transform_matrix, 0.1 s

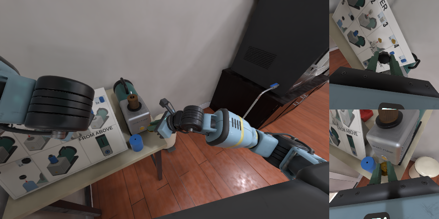R 517 -26 870, 46 63 -62, 81 -59 0, 17. L 471 197 1039, 58 46 -67, 80 -46 38, 30. Base. Head -12 46. Camera 195 -17 1305, 68 -14 -72, -21 -98 0
right matrix: 0.365 0.809 0.460 0.517 0.504 -0.587 0.633 -0.026 0.783 0.000 -0.622 0.870; gripper: 0.017
left matrix: 0.133 0.803 0.581 0.471 0.764 -0.456 0.456 0.197 0.631 0.383 -0.674 1.039; gripper: 0.030
base: 0.000 0.000 0.000
head: -0.209 0.803

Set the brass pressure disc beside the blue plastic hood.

right matrix: 0.377 0.802 0.464 0.511 0.504 -0.597 0.624 -0.032 0.778 -0.001 -0.629 0.823; gripper: 0.000
left gripper: 0.021
head: -0.210 0.801
